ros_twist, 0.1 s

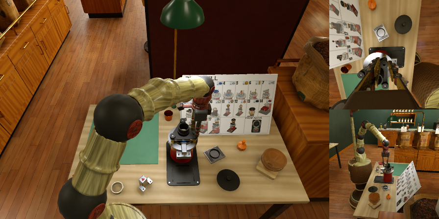R 240 -526 257, 0 0 -100, -89 45 0, 25. Base. Camera -230 -119 1084, 59 -31 -75, -47 -88 -1

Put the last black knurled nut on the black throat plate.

twist: {linear: {x: 0.000, y: -0.002, z: -0.009}, angular: {x: 0.00, y: 0.00, z: 0.00}}
gripper: {position: 0.015}
cmd_vel: {linear: {x: 0.000, y: 0.000}, angular: {z: 0.00}}
